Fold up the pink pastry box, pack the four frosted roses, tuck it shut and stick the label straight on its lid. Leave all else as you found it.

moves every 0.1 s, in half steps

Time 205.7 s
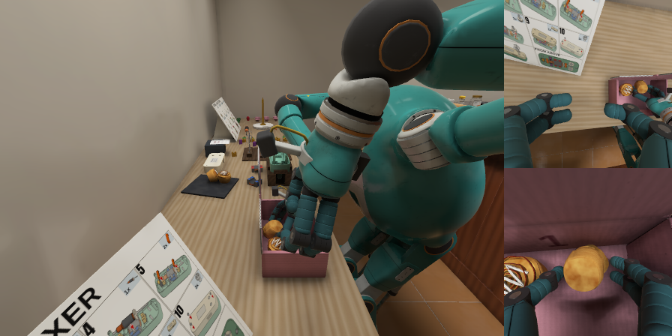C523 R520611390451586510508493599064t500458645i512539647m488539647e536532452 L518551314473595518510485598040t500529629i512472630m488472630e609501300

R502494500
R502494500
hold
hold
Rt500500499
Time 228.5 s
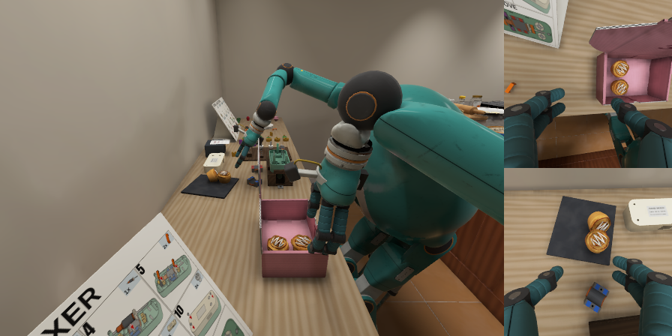C523 R487587474451586511508492599070t500456646i512543647m488543647e544506529 L533566332484597519508482598066t500542646i512459647m488459647e599544290

R459532556 L494480452509502502500e526498495
R485512522 L499492482e510498498
L500498498500500500500
hold
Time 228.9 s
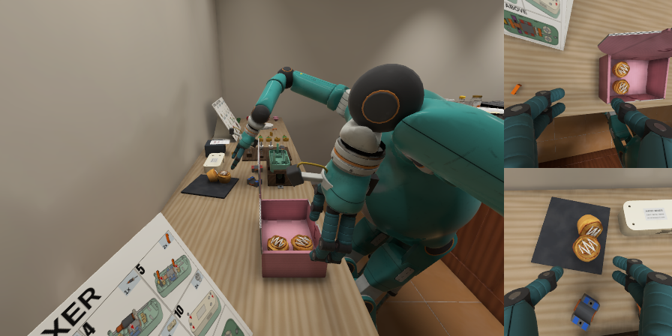C523 R484590479451586511508492599070t500456646i512543647m488543647e545510533 L533565327484596522508479598066t500542646i512459647m488459647e602544290

hold
R500502500 L500502500
hold
R500504500 L500502500
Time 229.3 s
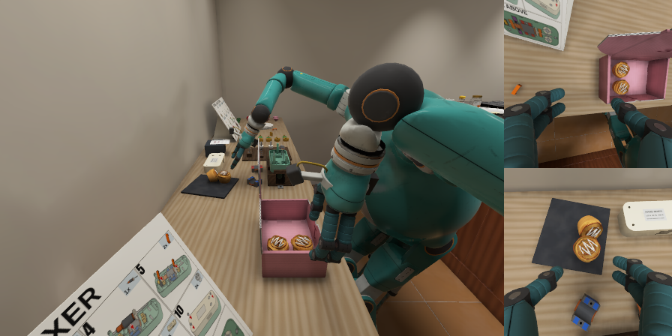C523 R483590479450586511508492599070t500456646i512543647m488543647e545510533 L533565327484596521508480598066t500542646i512459647m488459647e602544290

hold
hold
hold
R484518502498498500500
